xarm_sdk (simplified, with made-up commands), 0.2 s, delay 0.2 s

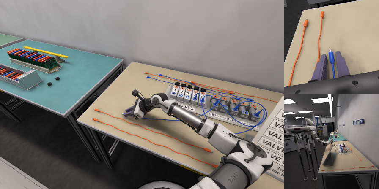R 629 290 21, -13 75 -64, 99 17 0, 21. Base. Camera 246 33 593, 67 29 -69, 39 -92 0
arm.set_servo_cartesian([628.6, 289.7, 20.7, -179.6, -50.0, 99.4])
arm.set_gripper_position(164)
base.move(0.0, 0.0, 0.0)

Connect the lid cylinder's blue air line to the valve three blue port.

arm.set_servo_cartesian([628.1, 291.7, 14.4, -179.9, -50.1, 99.4])
arm.set_gripper_position(2)
